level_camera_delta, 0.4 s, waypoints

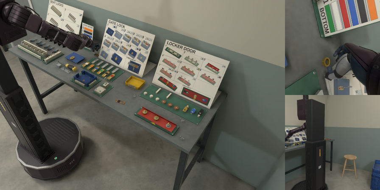R -355 981 1531, 37 93 -5, 11 0 99, 23, tips 13 15 91, 14 64 91, 6 36 62, -9 34 55, -18 33 50. Base. Camera 1803, 0 68 73, 100 0 0

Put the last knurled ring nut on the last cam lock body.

R503522499501500500501t500500500i501500500m500500500r500500500l500499500 B500500500
